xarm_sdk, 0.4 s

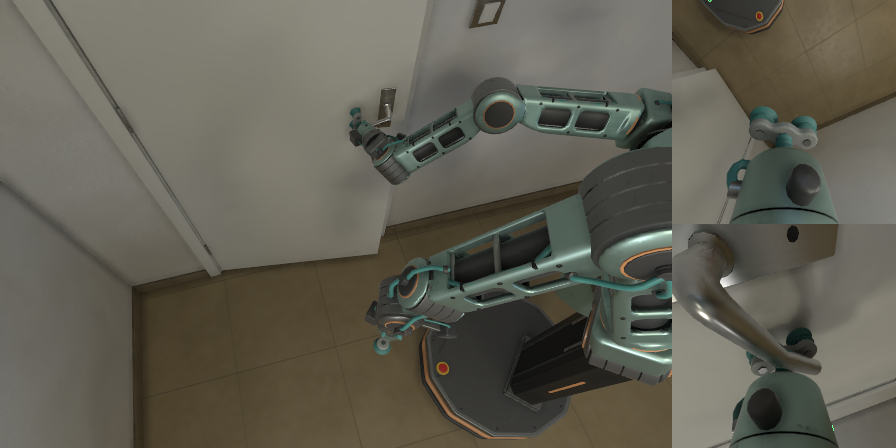R 756 -153 993, 81 -55 -20, -16 11 -98, 40. L 392 377 1078, 0 0 -100, 0 100 0, 40. Camera 375 596 1854, 25 -43 -87, -86 -51 0
right.set_servo_cartesian([756.5, -152.9, 993.4, -101.3, 0.0, -123.9])
right.set_gripper_position(850)
left.set_servo_cartesian([391.9, 377.2, 1078.4, -179.8, 0.0, -180.0])
left.set_gripper_position(850)

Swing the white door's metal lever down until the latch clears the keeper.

right.set_servo_cartesian([730.9, -107.2, 1013.3, -109.1, 0.2, -122.9])
left.set_servo_cartesian([389.6, 377.8, 1079.5, -179.9, 0.1, -179.8])
